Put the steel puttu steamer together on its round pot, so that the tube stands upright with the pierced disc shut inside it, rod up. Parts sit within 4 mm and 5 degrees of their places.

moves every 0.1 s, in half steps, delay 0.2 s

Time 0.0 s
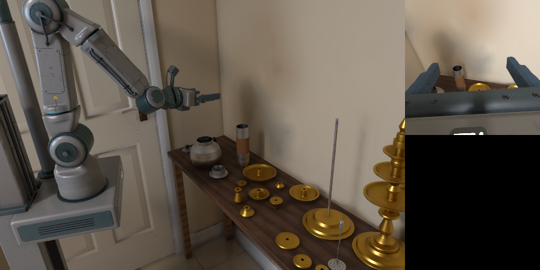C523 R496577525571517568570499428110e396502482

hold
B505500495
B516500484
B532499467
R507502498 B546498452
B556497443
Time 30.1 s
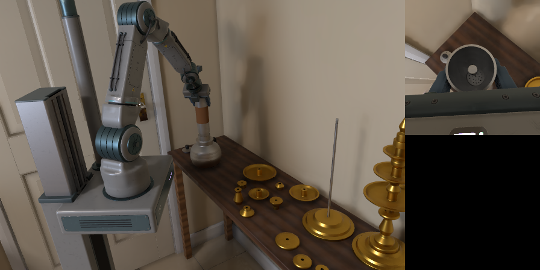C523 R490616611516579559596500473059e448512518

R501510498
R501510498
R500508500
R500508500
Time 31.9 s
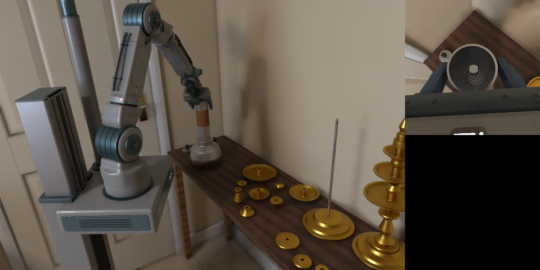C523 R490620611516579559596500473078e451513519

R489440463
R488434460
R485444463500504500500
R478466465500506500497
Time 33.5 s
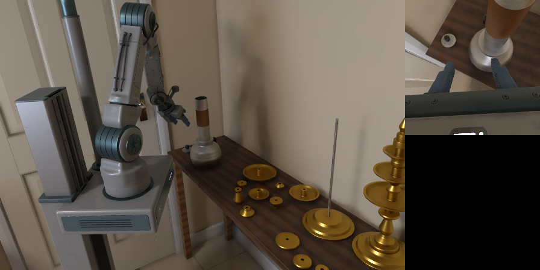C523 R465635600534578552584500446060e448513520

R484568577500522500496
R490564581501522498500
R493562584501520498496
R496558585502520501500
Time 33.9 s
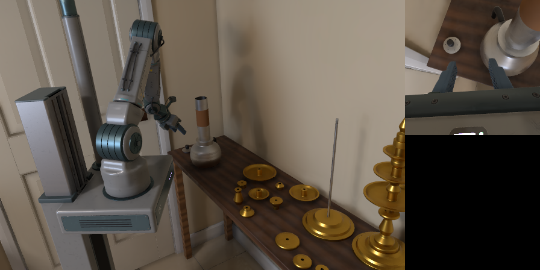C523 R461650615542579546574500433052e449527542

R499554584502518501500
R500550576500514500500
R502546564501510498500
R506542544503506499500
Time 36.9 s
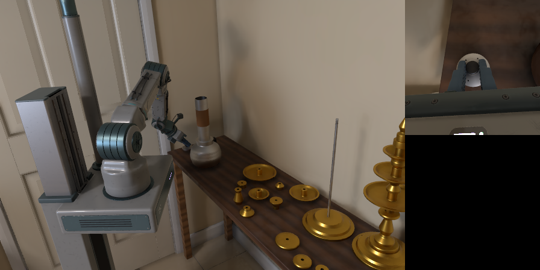C523 R466680646550578538561501420020e448566568

R518392496500496500500
R521392494500496500500
R523394493500496500500
R526394492
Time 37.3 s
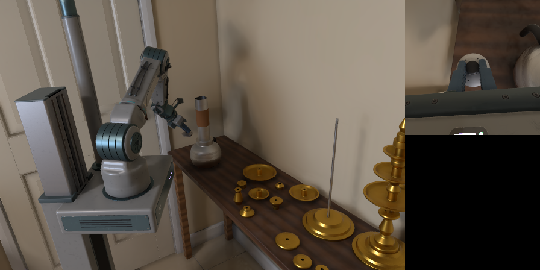C523 R469658645549578539562501421020e451551560

R527394488500496500500
R526394486
R525394481500496500500
R527396475499496502500
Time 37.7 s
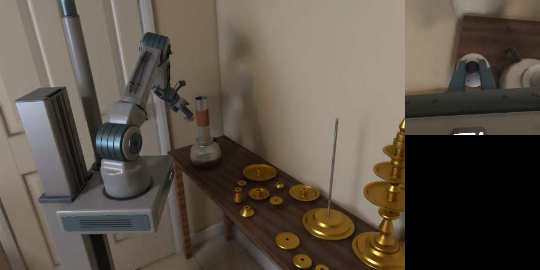C523 R474636644548578541564501423020e454538550

R529400470499496502500
R531404460500496500500
R531406453500496500500
R531414441500496500500
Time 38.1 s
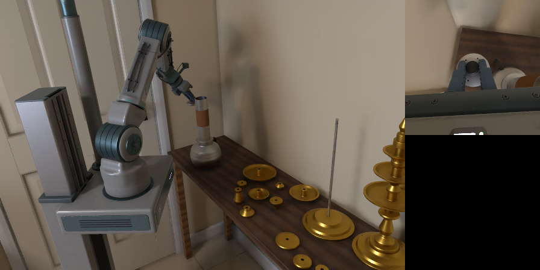C523 R480615639546578542566501425020e457527537

R532426431500496500500
R529446419
R525466413500498500500
R518490422
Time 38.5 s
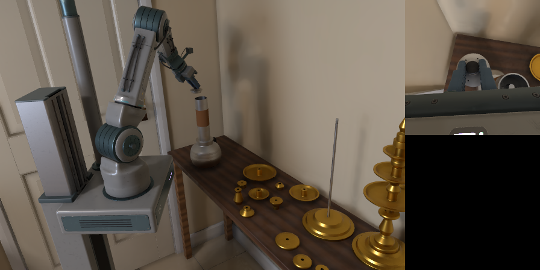C523 R487597627545578544568501427020e457516521

R513508437
R508522463
R504528482
R501520496
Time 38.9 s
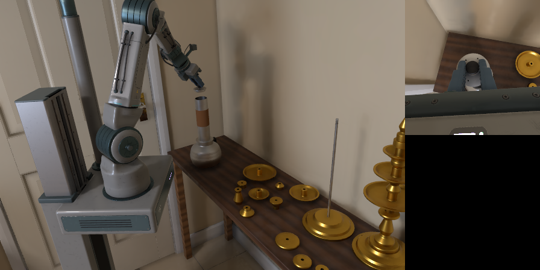C523 R491593611545577544569501428020e452509507

hold
hold
hold
R500500500
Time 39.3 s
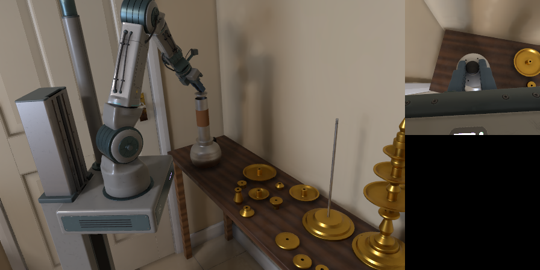C523 R491597609545578544569501428020e452509507

R498504499
R497508501
R497510501
R499512502499498497500
R500512500
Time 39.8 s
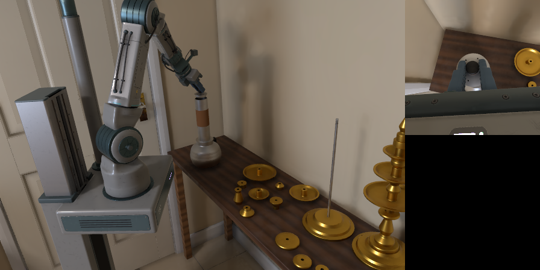C523 R491599609545578544569501428020e452509508

R500512500500500500500
R498510499
R499510497
R498510499
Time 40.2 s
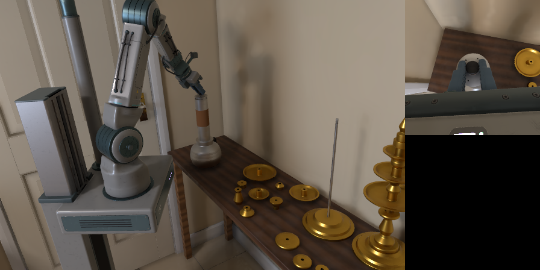C523 R491601609545578544569500428020e453510509

R500510500
R502506501
R500500500
hold
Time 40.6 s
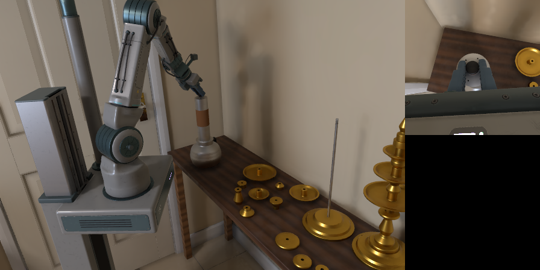C523 R491603609545577544570500428020e453510510

hold
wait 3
R501500498500500500519
hold
hold
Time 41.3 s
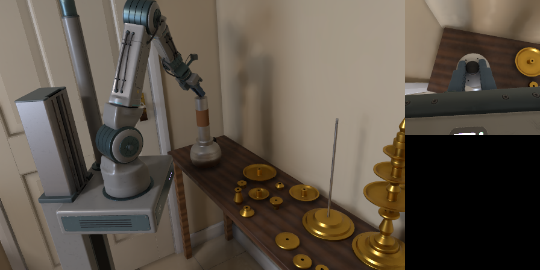C523 R491603609545578544569500428020e453510510

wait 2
R494488494
R484468484500500500512
R473444474
R463426466500500500515
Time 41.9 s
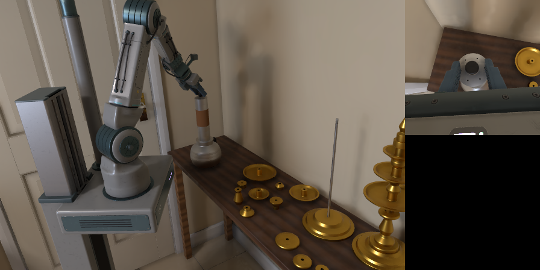C523 R490602609545578544569500428039e453510509

R463418466
R466418469500500500505
R472430476
R479444480
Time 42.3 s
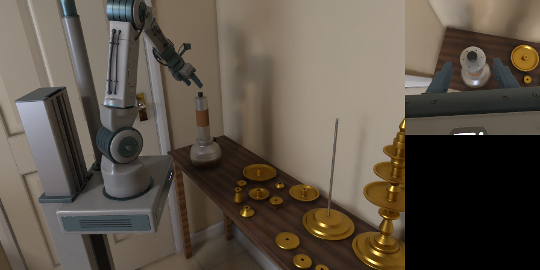C523 R484588603546577544569500428065e443505499

R487464487
R496484494
hold
hold
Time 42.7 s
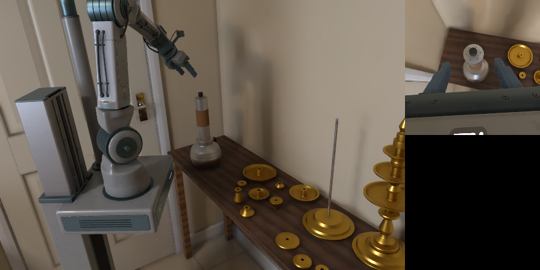C523 R479576598546577544569500428070e434502492

hold
hold
hold
hold
